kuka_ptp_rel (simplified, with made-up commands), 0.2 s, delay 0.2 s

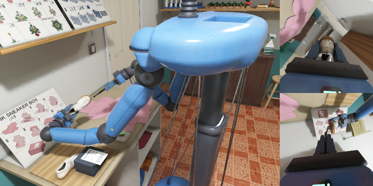R joints -30 9 139 9 -92 4, 478 53 315, 64 54 -55, -57 81 14, 9. L joints 24 27 62 92 -96 -149, 621 213 201, 31 -95 4, 49 20 85, 45. Torso joints 677. Base. Camera -282 793 807, 51 -73 -46, -83 -56 -3

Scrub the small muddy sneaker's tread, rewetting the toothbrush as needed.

R: PTP_REL {A1 0.59, A2 1.86, A3 -8.51, A4 2.01, A5 6.57, A6 -1.84}
R: GRIP(0.0)
L: PTP_REL {A1 -0.03, A2 -0.10, A3 0.23, A4 -0.01, A5 0.04, A6 0.10}
L: GRIP(35.3)
